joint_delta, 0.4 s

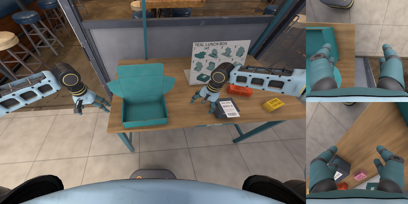R joints 105 55 -124 102 94 -67 -7, 471 -273 921, 0 0 -100, 64 77 0, 89, tips 19 -53 132, 19 53 132, -19 52 132, -19 -53 132. L joints 76 71 -84 115 83 -85 -41, 425 298 952, 0 0 -100, -10 100 0, 112, tips 19 66 131, 19 -66 131, -19 -66 131, -19 66 131. Torso joints 740. Base. Head 0 54. Camera 126 1 1430, 58 0 -81, 0 -100 0

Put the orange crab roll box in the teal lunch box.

R483677514449470471617504t500498500i500502499m500503499r500497499 L500502499500500498497499t500500500i500500500m500500500r500500500
